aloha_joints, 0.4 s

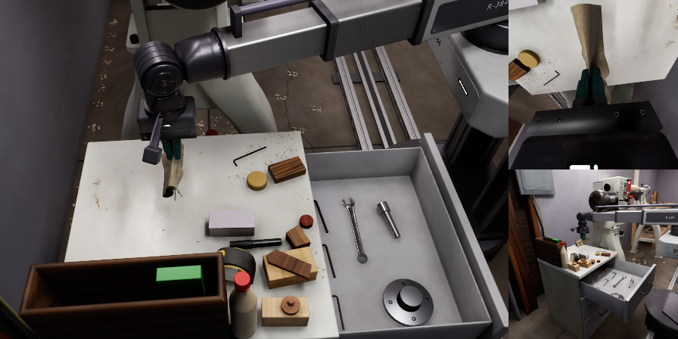R joints -18 154 154 0 -90 -73, 725 213 729, 0 0 -100, 100 1 0, 3. Torso joints 442. Base. Camera 620 808 1383, -5 -63 -77, -100 7 0
[-0.306, 0.154, 0.154, 0.000, -1.569, -1.271, 0.03, 0.442, 0.000, 0.000, 0.000]

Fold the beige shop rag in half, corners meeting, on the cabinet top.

[-0.399, 0.115, 0.115, 0.000, -1.574, -1.132, 0.00, 0.442, 0.000, 0.000, 0.000]
